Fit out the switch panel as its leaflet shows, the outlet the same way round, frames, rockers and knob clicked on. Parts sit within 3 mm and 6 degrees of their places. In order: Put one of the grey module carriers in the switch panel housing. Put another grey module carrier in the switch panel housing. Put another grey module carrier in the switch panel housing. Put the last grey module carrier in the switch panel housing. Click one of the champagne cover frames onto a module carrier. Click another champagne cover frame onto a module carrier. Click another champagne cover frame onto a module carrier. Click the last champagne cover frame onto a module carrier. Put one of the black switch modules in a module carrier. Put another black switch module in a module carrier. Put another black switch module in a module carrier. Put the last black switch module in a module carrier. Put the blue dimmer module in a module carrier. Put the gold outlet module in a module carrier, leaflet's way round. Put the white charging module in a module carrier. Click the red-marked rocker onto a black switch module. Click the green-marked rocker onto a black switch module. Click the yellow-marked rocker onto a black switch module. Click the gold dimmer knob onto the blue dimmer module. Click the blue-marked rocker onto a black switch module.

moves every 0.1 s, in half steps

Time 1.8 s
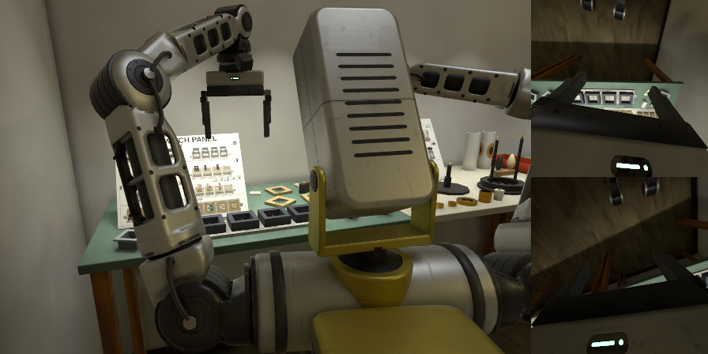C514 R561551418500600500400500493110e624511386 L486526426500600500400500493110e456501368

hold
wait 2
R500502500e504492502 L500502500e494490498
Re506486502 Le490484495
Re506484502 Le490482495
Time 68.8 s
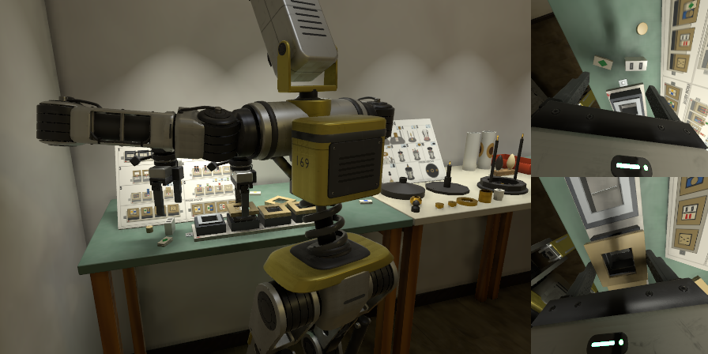C514 R480592495500600500472500596085e534519540 L429585481500600500519500598100e401516416

R500498500
hold
hold
hold
R500504500
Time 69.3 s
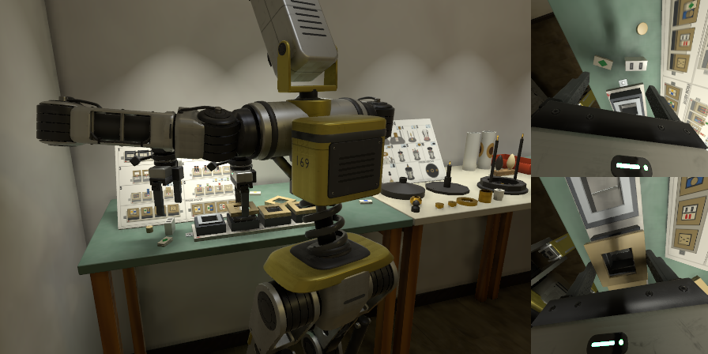C514 R480592495500600500472500596085e534519540 L429585481500600500519500598100e401516416

R500508500
R500510500
R500512502
R500512502
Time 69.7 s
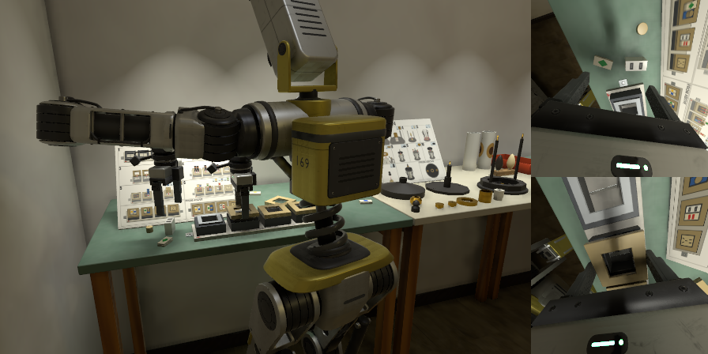C514 R480595496500600500472500596085e534520540 L429585481500600500519500598100e401516416

R500510500
R500510500
R500512500
R500512500
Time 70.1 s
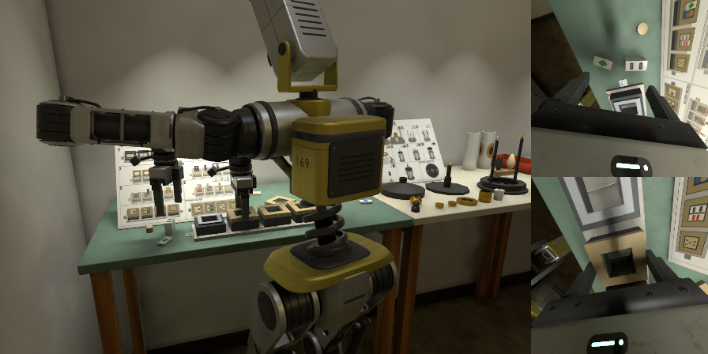C514 R480597496500600500472500596085e533522540 L430584481500600500519500598100e401516416

R500512500
R500516500
R500522500
R500526500
R498500502
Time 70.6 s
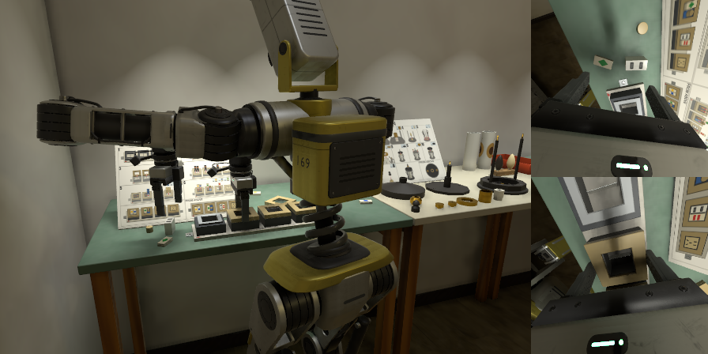C514 R480597495500600500472500596085e533522540 L430584481500600500519500598100e401516416

R500500502
hold
hold
hold
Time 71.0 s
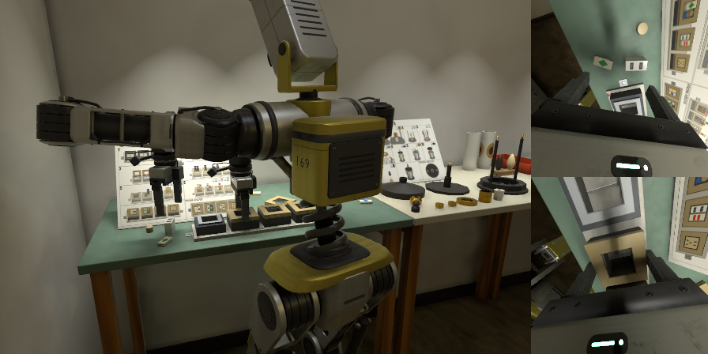C514 R480597495500600500472500596085e533522540 L430584481500600500519500598100e401516416

hold
R500500500500500498510
R500500500500500498508
hold
hold
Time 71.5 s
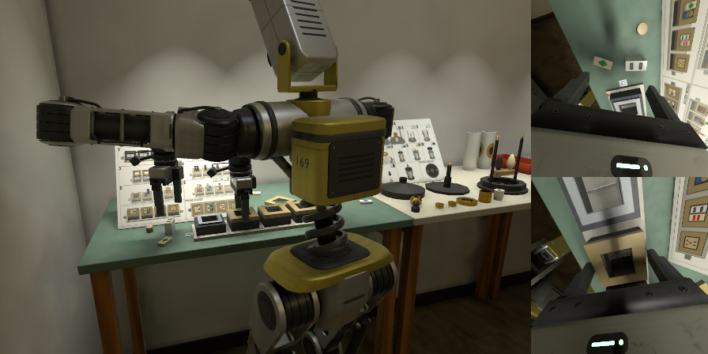C514 R480597496500600500472500596093e533522540 L429585481500600500519500598100e401516416

R500498500
R500488500
R502478502
R515474517 L510500505500502500500
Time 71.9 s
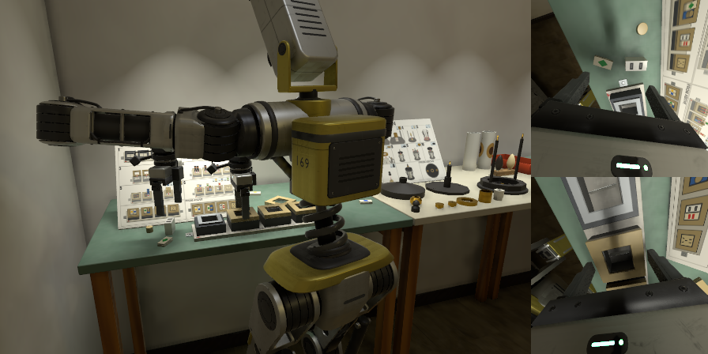C514 R481594496500600500472500596093e534520540 L430585481500600500519500598100e401516416

R531476538 L525500514500504500500
R550484562498502500500 L548500528500506500500
R564494581 L569500539500510500500
R574500590500502500500 L589500550500514500500e514478609
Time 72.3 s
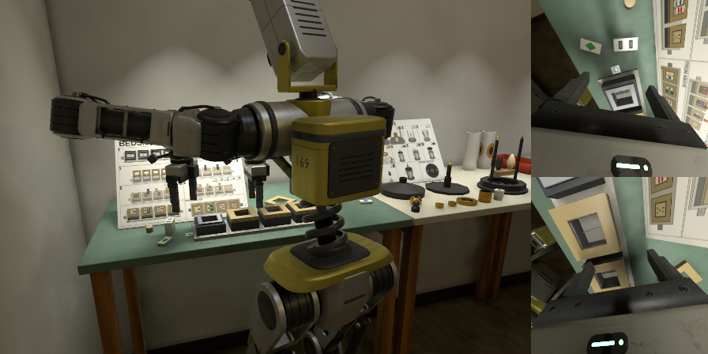C514 R490591508500600499473501596093e549518547 L439585486500600500524501597100e401514428

R577500594 L600500557500514500500e525476622
R577500594 L602500559500514500500
R578500592500502498500 L602500561500516498500
R576500592e602496497 L599500567502516498500
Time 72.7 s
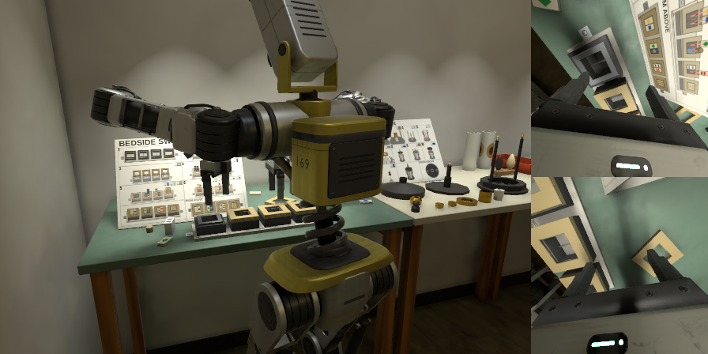C514 R510591532500600499474501597093e574517551 L464585502500600499536501593100e409511455

R575500594500502500460e595492489 L595500571502514500500
R575500594502502500460 L593500575500514500500
R575500594502502500460 L589500579500516498500
R575500594500502498473 L584500582502516498500e583508576
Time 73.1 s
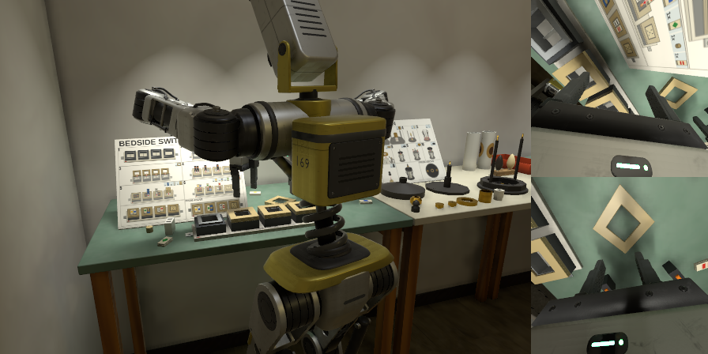C514 R526591553500600500476500597050e594517548 L484585519500600499546501589100e425512477

R575500594 L582500586502514500500e589506569
R575500594 L578500590502514500500e592516561
R578500592 L576502592502514500500e598520553
R578500592502502500500 L572504591502514500500
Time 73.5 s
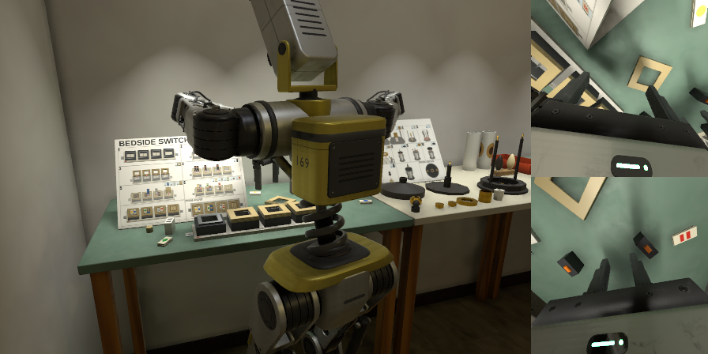C514 R543591574500600499476501597036e605518544 L502585538499600499556501583100e446515491

R575500594 L568512585502514498500
R575500594 L551530566502510498500
R575500594 L531548544502506500500
R573500594500502500500 L512548525
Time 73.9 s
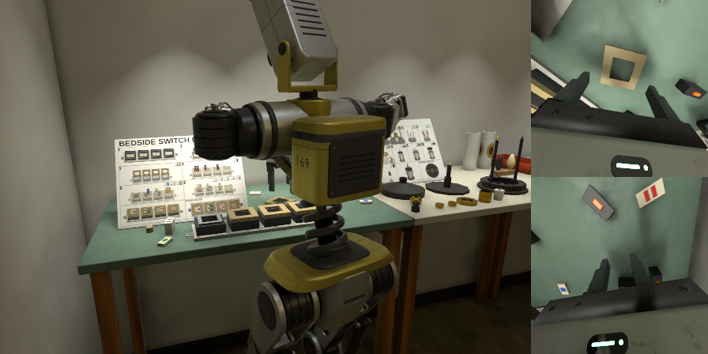C514 R558591592500600500477500597036e608520542 L512591550500600499561501579100e465523497

R572500589 L499538510
R564500581 L496520504
R555500568502500498500
R540500553 L498502500
